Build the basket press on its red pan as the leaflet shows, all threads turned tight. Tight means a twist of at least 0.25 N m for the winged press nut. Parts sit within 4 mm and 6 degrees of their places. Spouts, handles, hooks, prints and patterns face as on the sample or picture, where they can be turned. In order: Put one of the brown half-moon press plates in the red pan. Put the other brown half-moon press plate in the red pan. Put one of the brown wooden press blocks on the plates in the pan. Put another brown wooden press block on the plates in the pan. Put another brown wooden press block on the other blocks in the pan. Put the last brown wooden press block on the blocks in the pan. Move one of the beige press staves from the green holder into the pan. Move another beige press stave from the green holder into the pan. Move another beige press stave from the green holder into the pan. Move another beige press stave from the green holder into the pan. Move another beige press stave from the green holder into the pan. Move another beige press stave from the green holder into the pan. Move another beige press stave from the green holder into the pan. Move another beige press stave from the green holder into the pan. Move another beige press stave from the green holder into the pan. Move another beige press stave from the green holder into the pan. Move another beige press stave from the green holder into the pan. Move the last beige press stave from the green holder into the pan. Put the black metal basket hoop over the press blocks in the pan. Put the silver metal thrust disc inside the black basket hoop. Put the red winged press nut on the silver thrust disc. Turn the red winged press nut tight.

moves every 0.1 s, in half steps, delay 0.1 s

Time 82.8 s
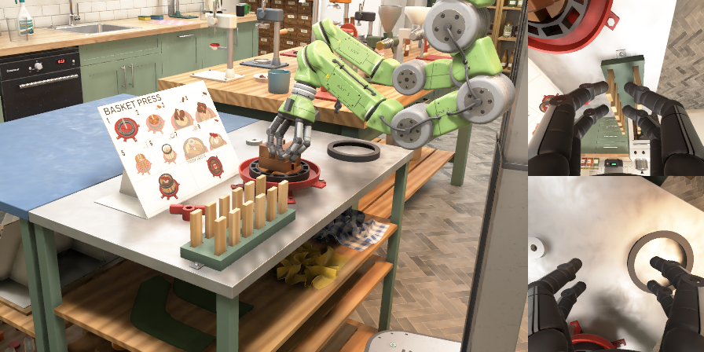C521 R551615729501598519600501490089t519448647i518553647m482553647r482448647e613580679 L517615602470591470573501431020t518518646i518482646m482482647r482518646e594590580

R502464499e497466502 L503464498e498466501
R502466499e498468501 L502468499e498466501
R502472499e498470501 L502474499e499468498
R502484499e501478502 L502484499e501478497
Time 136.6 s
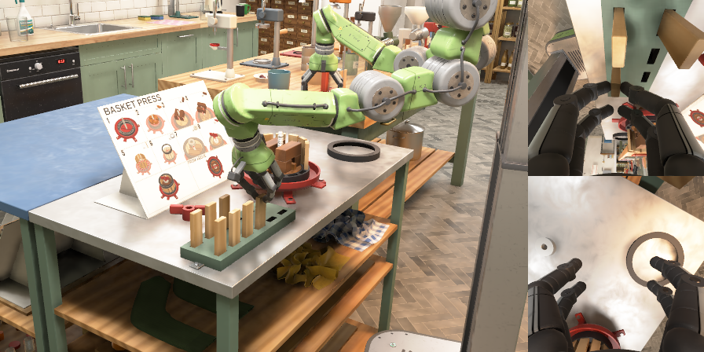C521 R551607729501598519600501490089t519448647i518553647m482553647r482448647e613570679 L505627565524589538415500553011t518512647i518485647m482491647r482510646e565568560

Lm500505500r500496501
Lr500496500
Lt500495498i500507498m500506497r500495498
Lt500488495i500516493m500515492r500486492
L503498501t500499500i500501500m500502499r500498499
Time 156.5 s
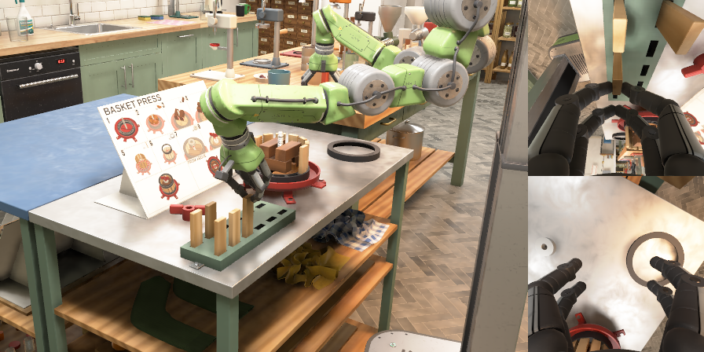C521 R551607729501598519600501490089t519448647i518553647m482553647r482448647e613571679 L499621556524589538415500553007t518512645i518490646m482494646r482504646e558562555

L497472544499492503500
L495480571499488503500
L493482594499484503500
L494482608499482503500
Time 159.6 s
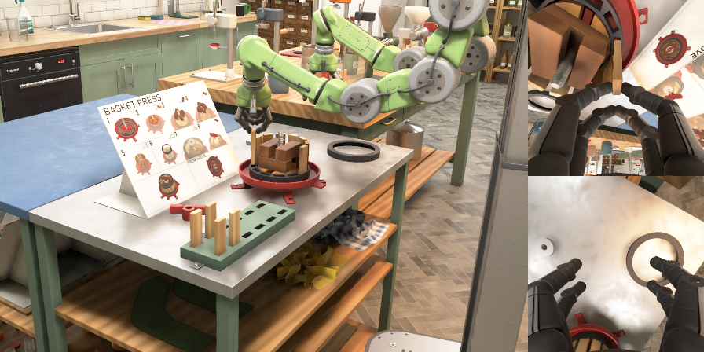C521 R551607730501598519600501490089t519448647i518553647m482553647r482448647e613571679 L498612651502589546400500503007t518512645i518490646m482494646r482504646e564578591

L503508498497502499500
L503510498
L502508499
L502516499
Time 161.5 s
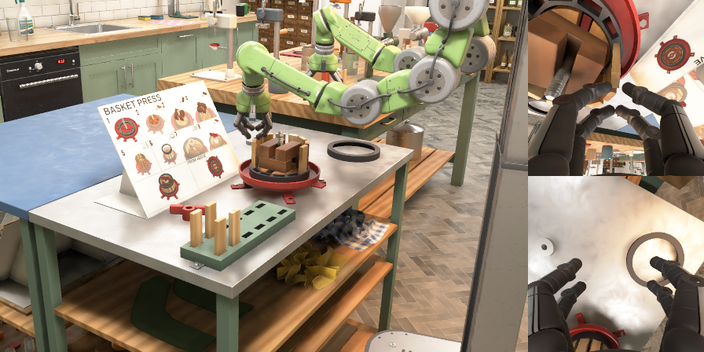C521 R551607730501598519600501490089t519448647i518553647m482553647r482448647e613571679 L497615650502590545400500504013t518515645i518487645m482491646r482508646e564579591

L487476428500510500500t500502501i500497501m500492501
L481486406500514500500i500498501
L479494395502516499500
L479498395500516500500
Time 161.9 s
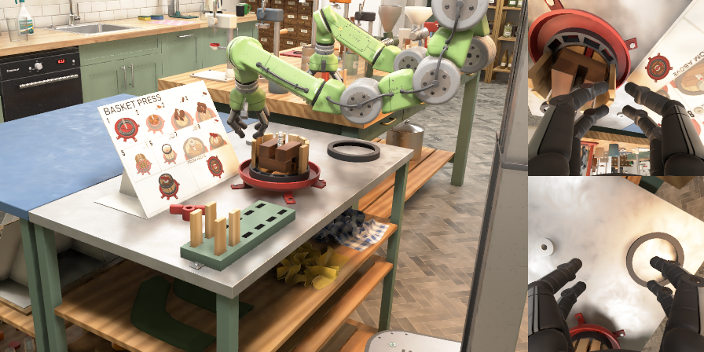C521 R552607730501598519600501490089t519448647i518553647m482553647r482448647e613571679 L493611630506589545401500514020t518518646i518482646m482482647r482518646e561576583

L480502397500516500500
L480504397500516500500
L480504397498516501500
L479504395498516501500
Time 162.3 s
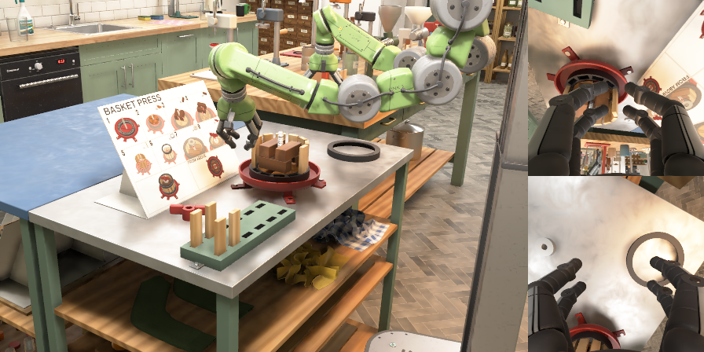C521 R551607729501598519600501490089t519448647i518553647m482553647r482448647e613571679 L489612608511589544403500526020t518518646i518482647m482482647r482518646e557572575

L480506397500516500500
L480506397500516500500
L480506397498516501500
L480508397498516501500
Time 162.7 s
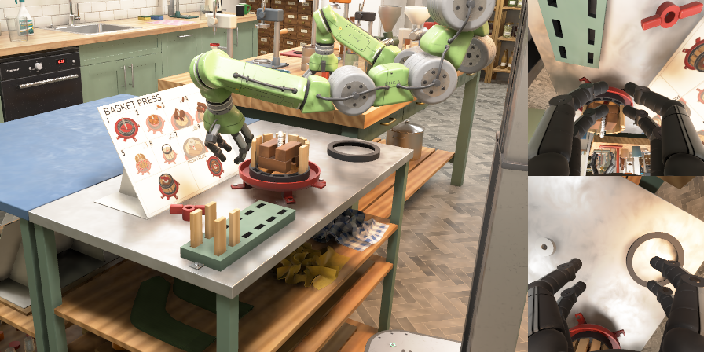C521 R551607729501598519600501490089t519448647i518553647m482553647r482448647e613571679 L484613586517589543407500537020t518518646i518482647m482482647r482518646e550565566

L481510399498516501500
L481512399498514501500
L481514399498514501500
L481520403498514501500
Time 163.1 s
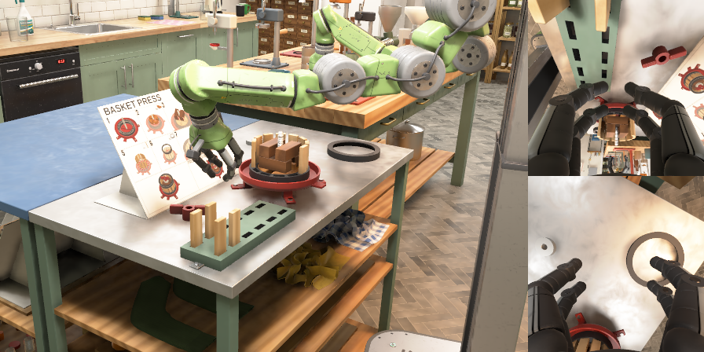C521 R551607729501598519600501490089t519448647i518553647m482553647r482448647e613571679 L480616563522589541412500547020t518518646i518482647m482482647r482518646e541556556

L484526422498512501500
L489532445498508501500
L496534472
L501530490t500498500i500503500m500503500r500497500
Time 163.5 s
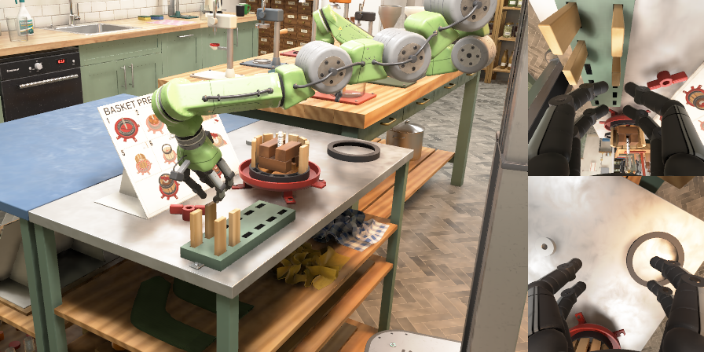C521 R551607729501598519600501490089t519448647i518553647m482553647r482448647e613571679 L477622551525589539415500553020t518518646i518482647m482482647r482518646e535551549

L503520501t500496500i500505500m500505500r500495500
L502510503
Lt500496500i500505500m500505500r500495500
Lt500496500i500505500m500505500r500495500
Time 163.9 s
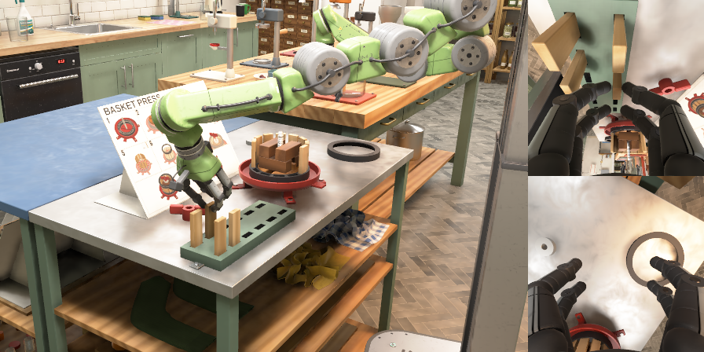C521 R551607729501598519600501490089t519448647i518553647m482553647r482448647e613571679 L477627550524589539415500553012t518514646i518487647m482487647r482513647e533551548

Lt500496500i500505500m500505500r500495500
Lt500501500i500500499m500505500r500495500
L506498501500502500500i500500499m500505500r500495500
Lt500499500i500502499m500503500r500497500
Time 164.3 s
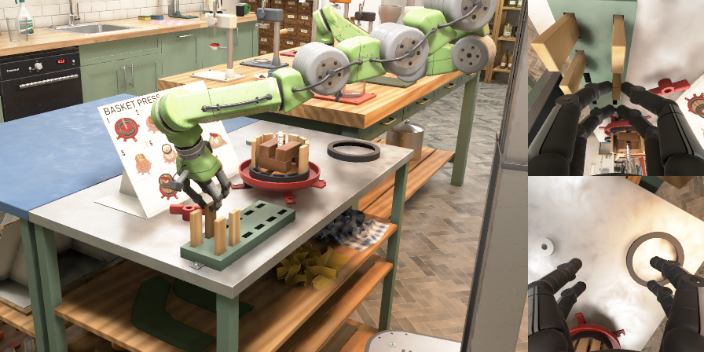C521 R551607729501598519600501490089t519448647i518553647m482553647r482448647e613571679 L476627550524589539415500553011t518514647i518488647m482492647r482508647e533551548

Lt500492498i500512496m500508496r500492496
Lt500486494i500520491m500517490r500483490
Lt500482491i500526487m500523486r500478486
Lm500521487
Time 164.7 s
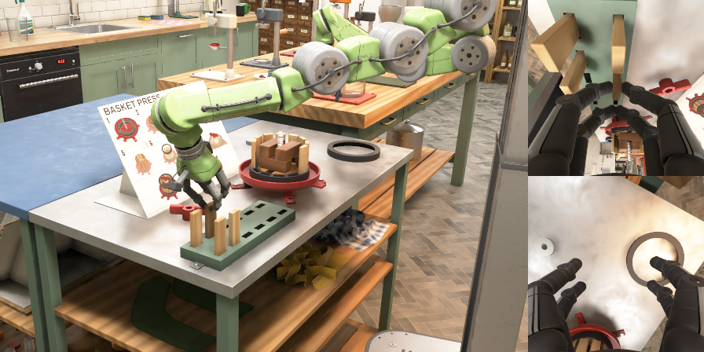C521 R551607729501598519600501490089t519448647i518553647m482553647r482448647e613571679 L477627550524589539415500553007t518512646i518490646m482495645r482505645e533551548

L505496504m500521488r500479488
Le505512504
L507496503
hold
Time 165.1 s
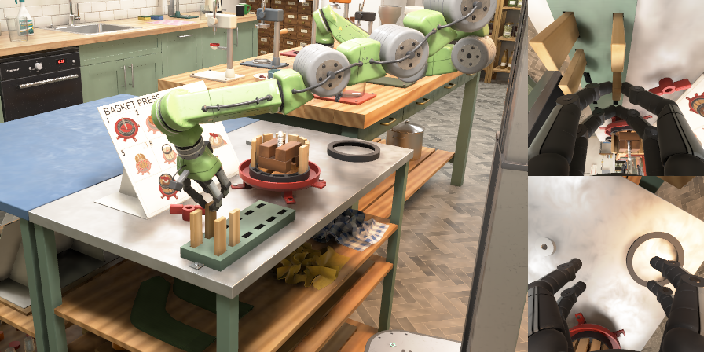C521 R551607729501598519600501490089t519448647i518553647m482553647r482448647e613571679 L477627550524589538415500553006t518512646i518490646m482495645r482505645e534553549

hold
hold
L504484502
L504470502
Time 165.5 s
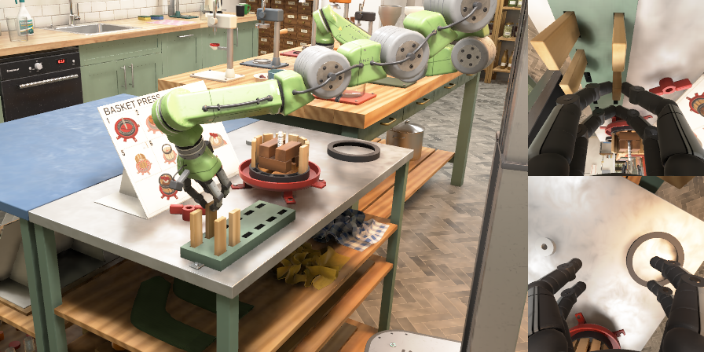C521 R551607729501598519600501490089t519448647i518553647m482553647r482448647e613571679 L477625550524589539415500553006t518512646i518490646m482495645r482505645e534553549

L505462504
L507460507500498500500
L512458526500490500500
L517460549500484500500
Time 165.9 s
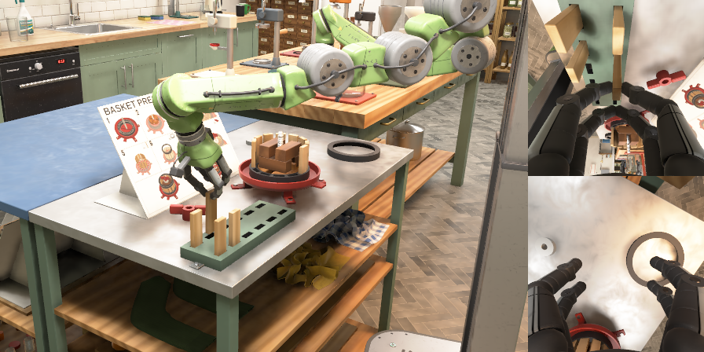C521 R551607729501598519600501490089t519448647i518553647m482553647r482448647e613571679 L477617553523589539414500551006t518512646i518490646m482495645r482505645e537553550

L523466573500476500500
L527470592502468499500
L532478603502466499500
L533482605502466499500
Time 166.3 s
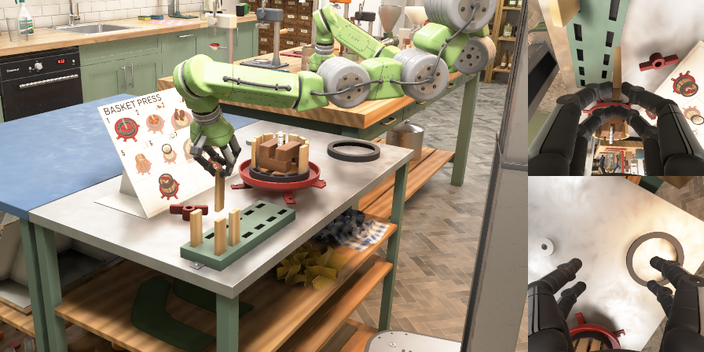C521 R551607729501598519600501490089t519448647i518553647m482553647r482448647e613571679 L481612568515589542406500534006t518512646i518490646m482495645r482505645e546560557

L531486606502464499500
L530488604502464499500
L530490604502464499500
L530492604502464499500
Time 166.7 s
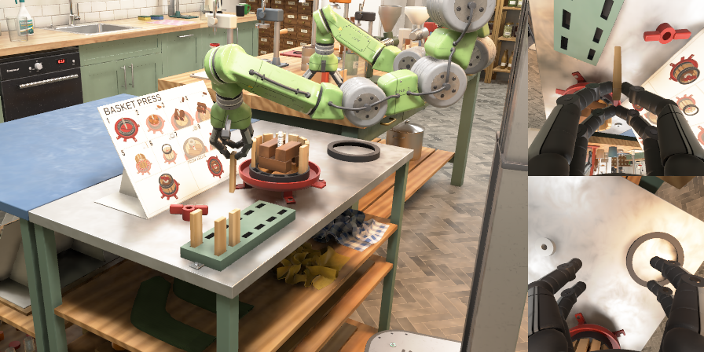C521 R551607729501598519600501490089t519448647i518553647m482553647r482448647e613571679 L487609591503589545400499508006t518512646i518490646m482495645r482505645e558573567

L530494604502466499500
L529494602502466499500
L529496602502464499500
L530500604502464499500
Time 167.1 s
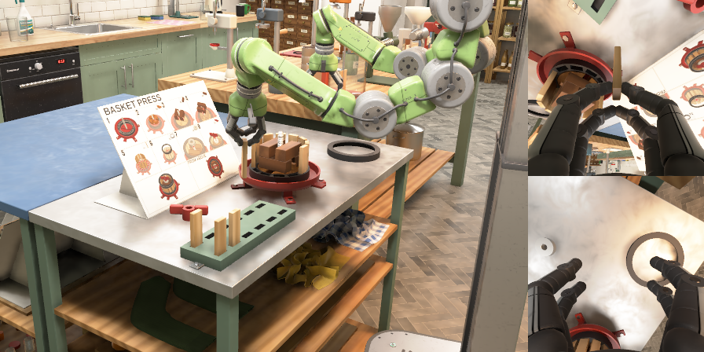C521 R551607729501598519600501490089t519448647i518553647m482553647r482448647e613571679 L494608616490589544402500479006t518512646i518490646m482495645r482505645e569583577

L530506600502464499500
L526512590502466499500
L520514570503474501500
L514512548503484501500
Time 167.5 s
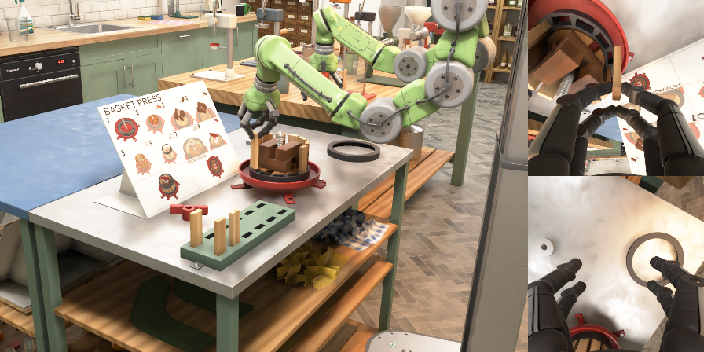C521 R552607730501598519600501490089t519448647i518553647m482553647r482448647e613571679 L498610634481589541409500458006t518512646i518490646m482495645r482505645e574587583

L507508522500492500500
hold
hold
L503498498503500501500
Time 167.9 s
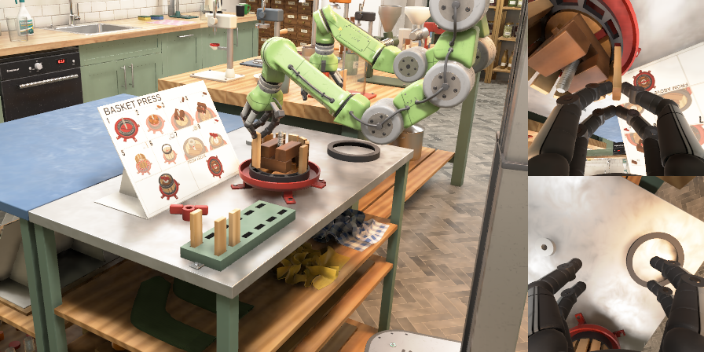C521 R551607730501598519600501490089t519448647i518553647m482553647r482448647e613571679 L499611639479589540412500453006t518512646i518490646m482495645r482505645e576588585

hold
L503498498500500500500
hold
hold
hold
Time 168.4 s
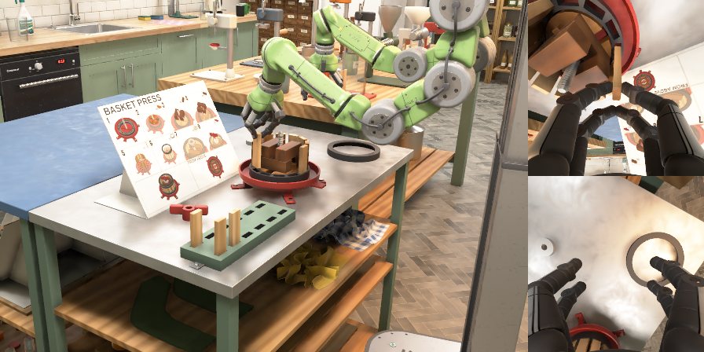C521 R551607730501598519600501490089t519448647i518553647m482553647r482448647e613571679 L499611639479589540412500453006t518512646i518490646m482495645r482505645e576589585

hold
L501500497
L498500497
hold
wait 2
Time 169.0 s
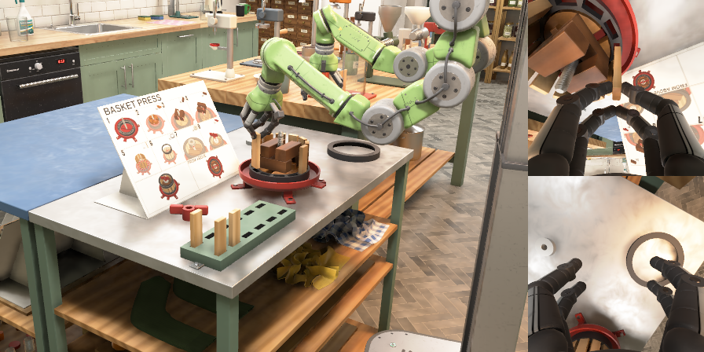C521 R551607730501598519600501490089t519448647i518553647m482553647r482448647e613571679 L499612638479589540412500453006t518512646i518490646m482495645r482505645e576588585

L505504497502500499500
L506510494504498500500
L504510495
L501508497
L502516499
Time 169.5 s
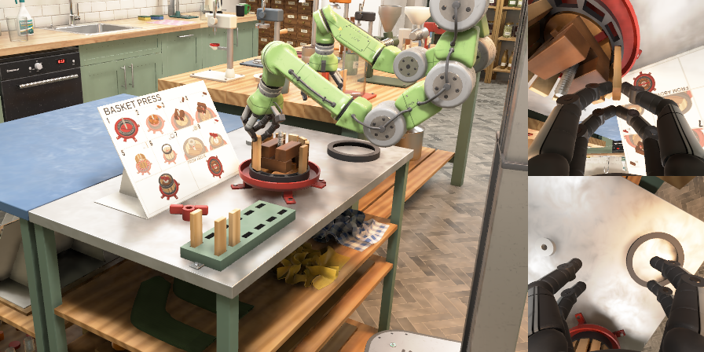C521 R552607730501598519600501490089t519448647i518553647m482553647r482448647e613571679 L499613638479588542412501452006t518512646i518490646m482495645r482505645e577590584

L502524499
L502524499
L502520499
hold
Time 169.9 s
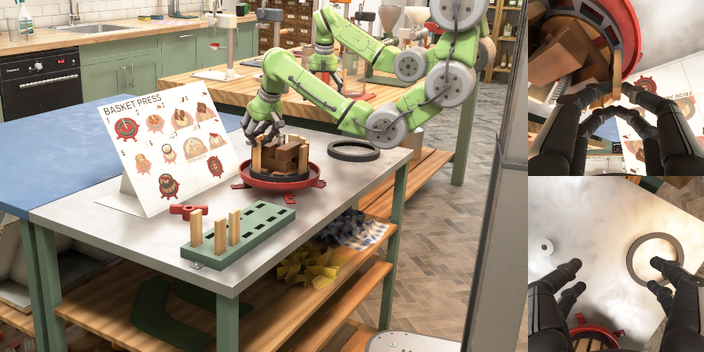C521 R551607730501598519600501490089t519448647i518553647m482553647r482448647e613571679 L499618638479588542412501453006t518512646i518490646m482495645r482505645e579591583

hold
L502498499
hold
Lt500487495i500519491m500516492r500484492
L501500497t500496499i500507498m500506498r500494498
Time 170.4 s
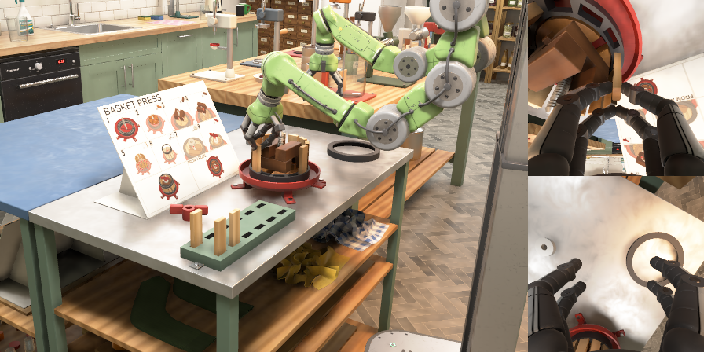C521 R552607730501598519600501490089t519448647i518553647m482553647r482448647e613571679 L499619638479588542412501452006t518512646i518490646m482495645r482505645e579591583

Lt500501500i500499500m500499500r500501500
L501500497
L501498497t500501499i500498499m500499499r500501499
L501482497t500502499i500498499m500498499r500502499
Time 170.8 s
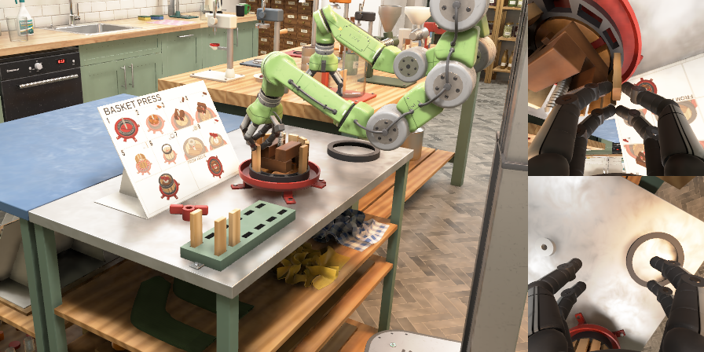C521 R552607730501598519600501490089t519448647i518553647m482553647r482448647e613571679 L499619638479588542412501452011t518514646i518487646m482493646r482507646e579591583

L500464493500502500500t500506500i500495500m500493500r500507500
L497460473498508501500m500491501r500509501
L497468450500516500500t500502500m500492501
L494482423500524500500t500499500m500495501r500505501
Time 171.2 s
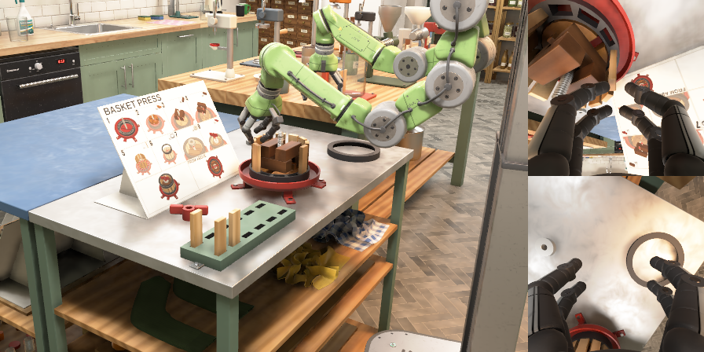C521 R551607730501598519600501490089t519448647i518553647m482553647r482448647e613571679 L498613634480589542410501456020t518519646i518483646m482486646r482514646e577590583

L490492402498532501500i500499500
L487500390497534499500m500498500
L488504387497534499500
L489506389498536501500m500499500r500501500
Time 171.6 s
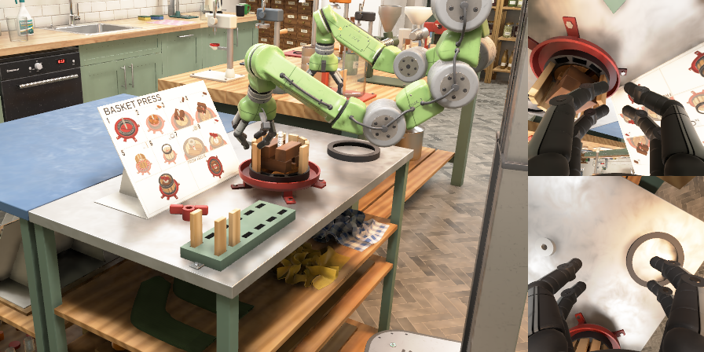C521 R552607729501598519600501490089t519448647i518553647m482553647r482448647e613571679 L496612613490589545403501477020t518518646i518482646m482483646r482517646e574587576

L490508390498536501500
L490510390498536501500
L490510390498536501500
L489510389498536501500
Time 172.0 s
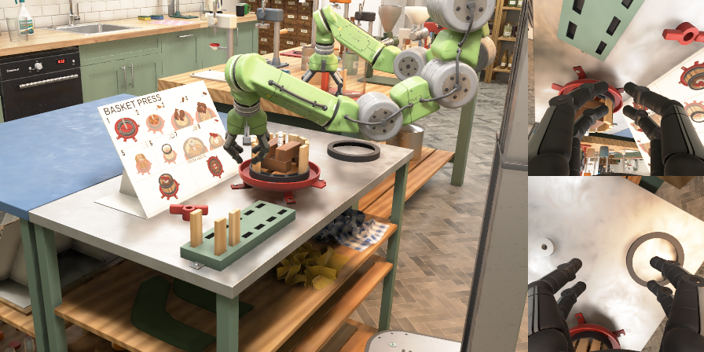C521 R551607729501598519600501490089t519448647i518553647m482553647r482448647e613571679 L494614589502589546400500503020t518518646i518482646m482482646r482518646e568581568

L490510390497536502500
L490512390497536502500
L491514392498536501500
L494514393498536501500
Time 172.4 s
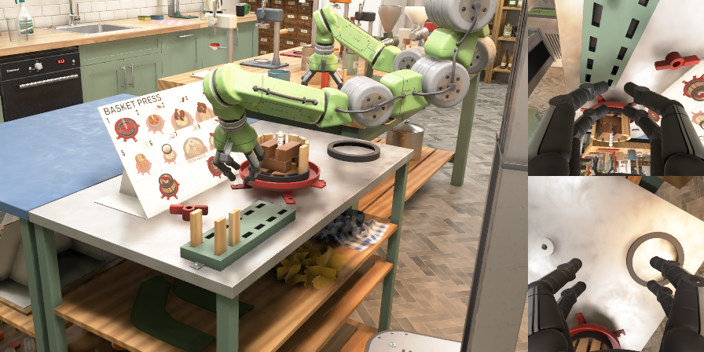C521 R551607729501598519600501490089t519448647i518553647m482553647r482448647e613571679 L491617563515589543405500532020t518518646i518482646m482482646r482518646e557568557

L497516398498534501500
L501518419498528501500
L503522441497520499500
L504528469497512499500
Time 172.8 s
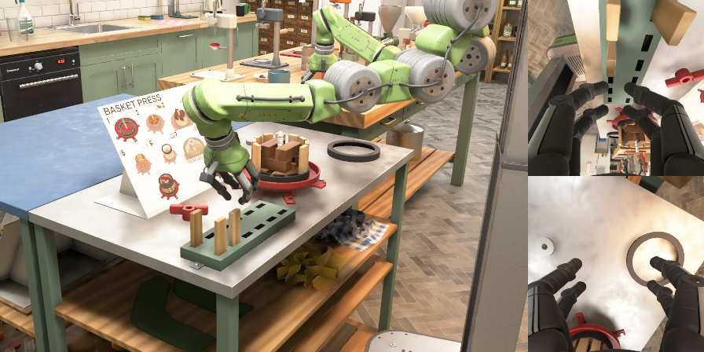C521 R551607729501598519600501490089t519448647i518553647m482553647r482448647e613571679 L491622544524589539414500551020t518518646i518482646m482482646r482518646e548560548

L504528491t500498500i500502500m500502500r500498500
L503522501t500496500i500505500m500504500r500496500
L502510503t500496500m500504500r500496500
L504504502t500496500i500505500m500504500r500496500
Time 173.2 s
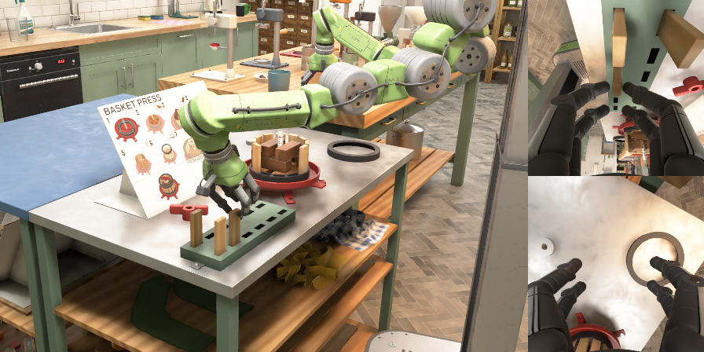C521 R551607729501598519600501490089t519448647i518553647m482553647r482448647e613571679 L491626543525589538415500553014t518515646i518485646m482484646r482516646e547561547

Lt500496500i500505500m500504500r500496500
Lt500498500i500502500m500504500r500496500
Lt500501500i500499500m500505500r500496500
Lm500505500r500495500
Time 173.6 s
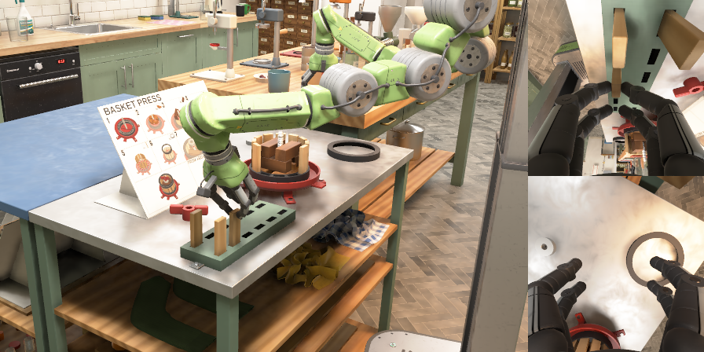C521 R551607729501598519600501490089t519448647i518553647m482553647r482448647e613571679 L491627543524589538415500553010t518513647i518487647m482489646r482511646e548562547

Lm500505500
Lm500505500r500495500
Lt500497499i500505498m500504498r500496498
Lt500490496i500515494m500512494r500487494
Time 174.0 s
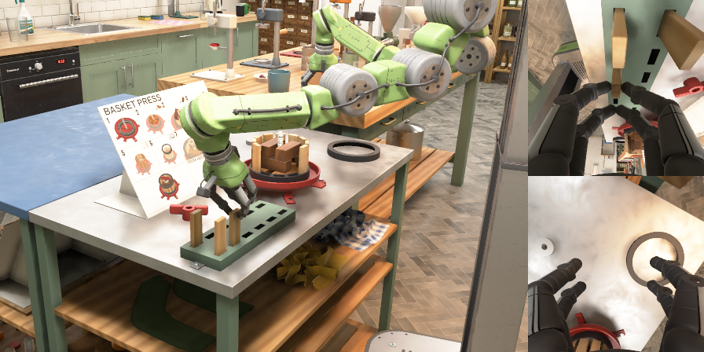C521 R551607729501598519600501490089t519448647i518553647m482553647r482448647e613571679 L491627543524589538415500553011t518514646i518487647m482494647r482507647e548562547

Lt500498500i500505500m500502500r500497500
Lt500495498i500507497m500508497r500492497
L504496502t500489495i500515493m500517492r500483492
Lt500483491i500523487m500525485r500476485
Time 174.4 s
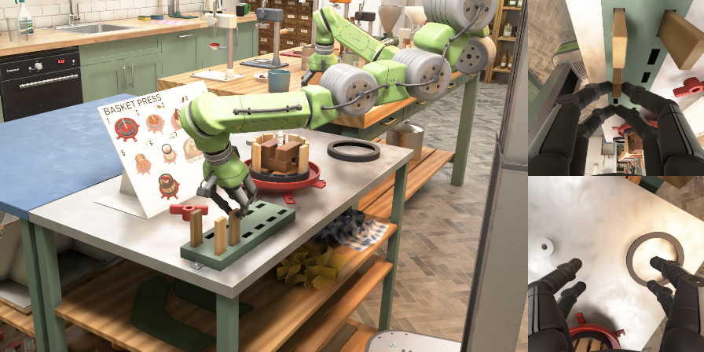C521 R551607729501598519600501490089t519448647i518553647m482553647r482448647e613571679 L491627543524589538415500553008t518512646i518489646m482494647r482506647e548562548

Li500522488m500524486r500476486
Lm500524486
Lt500484493i500522489
L503490501
L503478501
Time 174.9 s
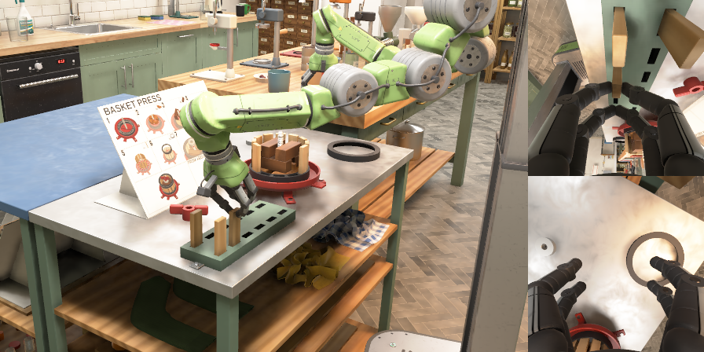C521 R551607729501598519600501490089t519448647i518553647m482553647r482448647e613571679 L491627543524589538415500553006t518512646i518489646m482495646r482505646e548562548

L504468502
L503462505
L502466515501492502500
L500472531499482503500
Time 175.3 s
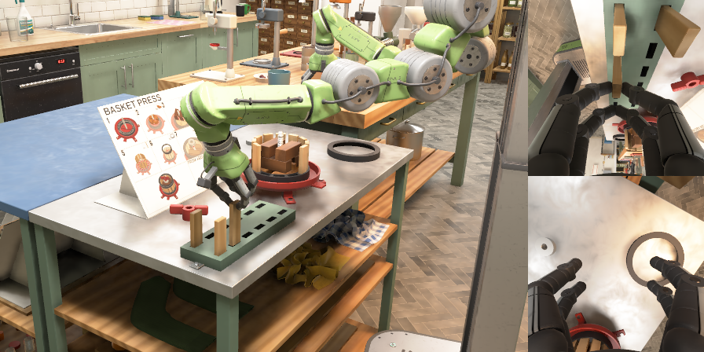C521 R551607729501598519600501490089t519448647i518553647m482553647r482448647e613571679 L491620544524589538415500552006t518512646i518489646m482495646r482505646e549559548

L502482548498474501500
L504488563498468501500
L509490570501464502500
L513486572503464501500
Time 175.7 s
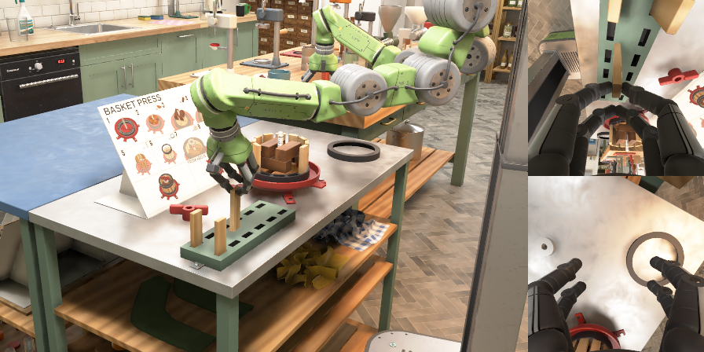C521 R551607729501598519600501490089t519448647i518553647m482553647r482448647e613571679 L491617553515590541407499537006t518512646i518489646m482495646r482505646e554564553

L514486574502464499500
L515486573500462500500
L515488573502462499500
L515488573502464499500
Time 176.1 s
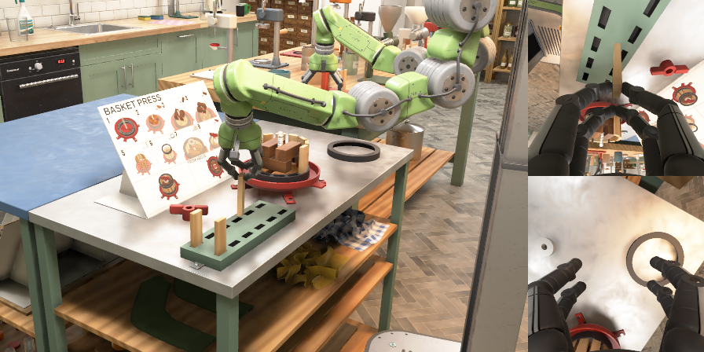C521 R551607729501598519600501490089t519448647i518553647m482553647r482448647e613571679 L493614570501590543400498506006t518512646i518489646m482495646r482505646e567577562

L515488573502464499500
L514488571502462499500
L514488571502462499500
L515488573502462499500
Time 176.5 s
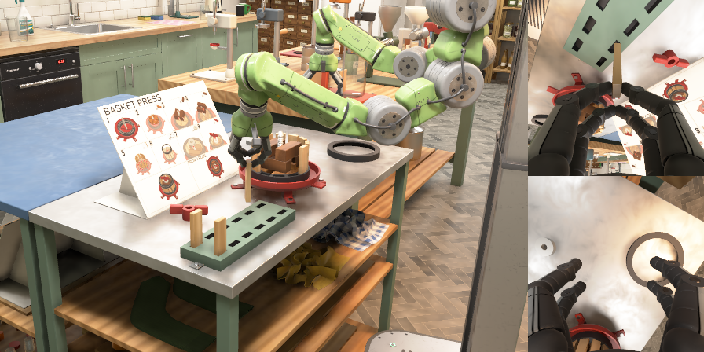C521 R551607729501598519600501490089t519448647i518553647m482553647r482448647e613571679 L496612586490590543402499479006t518512646i518489646m482495646r482505646e574585568

L515490573503462501500
L517490572503464501500
L515490573502464499500
L515492573502462499500
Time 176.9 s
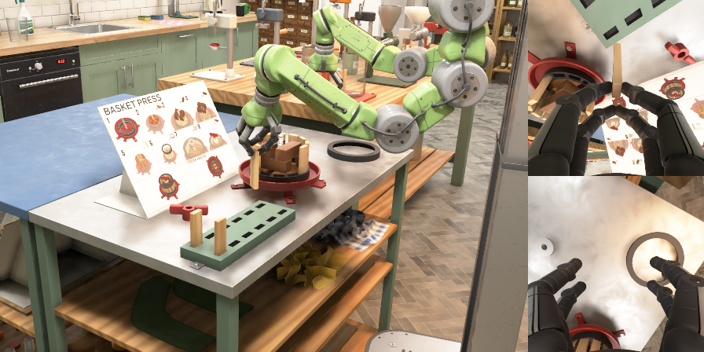C521 R551607729501598519600501490089t519448647i518553647m482553647r482448647e613571679 L499610602478590539412499453006t518512646i518489646m482495646r482505646e581590574

L515494573503462501500
L515498573503462501500
L517502572502462499500
L517506572502462499500
